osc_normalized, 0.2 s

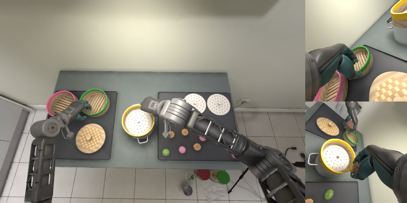R 418 4 183, 19 -9 -98, 43 90 0, 27, tips 16 25 124, 24 67 126, 6 67 126, -10 42 56. L 437 346 86, 13 -5 -99, -93 35 -14, 34, tips 15 -22 124, 21 -71 125, 4 -71 125, -12 -72 122. Base. Head 0 69. Camera 216 0 817, 36 0 -93, 0 -100 0

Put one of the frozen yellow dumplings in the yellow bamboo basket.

[0.025, 0.189, -0.145, -0.007, 0.000, 0.080, 0.75, 0.000, 0.000, 0.000, 0.000, 0.000, 0.000, 0.000, 0.000, 0.000, 0.000, 0.000, 0.000, 0.000, 0.000, 0.000, 0.000, 0.000, 0.000, 0.29, 0.000, 0.000, 0.000, 0.000, 0.000, 0.000, 0.000, 0.000, 0.000, 0.000, 0.000, 0.000, 0.000, 0.000, 0.000, 0.000, 0.000]
